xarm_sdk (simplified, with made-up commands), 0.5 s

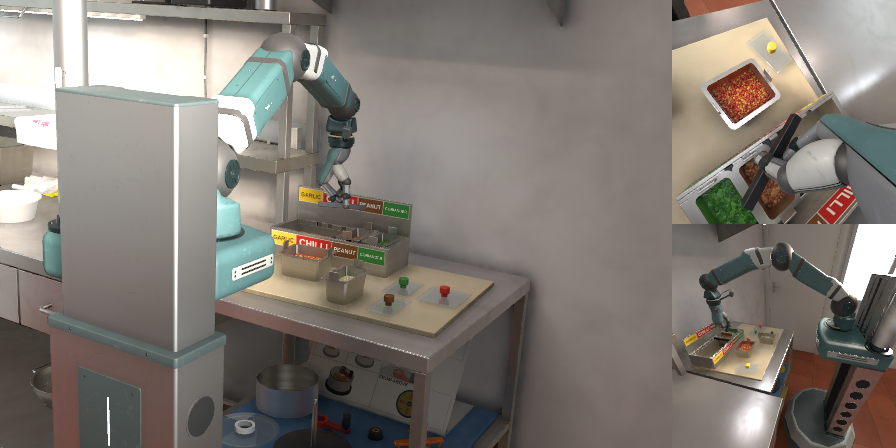R 677 64 965, 17 -58 -80, -24 76 -60, 0, tips 44 50 118, 21 50 123, 5 40 64. Base. Camera -958 -843 1395, 84 48 -25, 51 -86 5
arm.set_servo_cartesian([677.0, 63.8, 964.9, -143.1, -0.6, -162.8])
arm.set_gripper_position(0)
arm.move_thumb(44.2, 49.8, 117.5)
arm.move_index(20.6, 50.1, 122.6)
arm.move_middle(5.3, 39.9, 63.8)
base.move(0.0, 0.0, 0.0)

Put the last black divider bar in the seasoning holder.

arm.set_servo_cartesian([702.2, 161.0, 924.1, -144.3, -1.1, -117.0])
arm.move_thumb(39.5, 53.9, 116.2)
arm.move_index(20.7, 48.3, 122.1)
arm.move_middle(5.3, 40.0, 63.8)
base.move(-0.1, 0.0, 0.0)
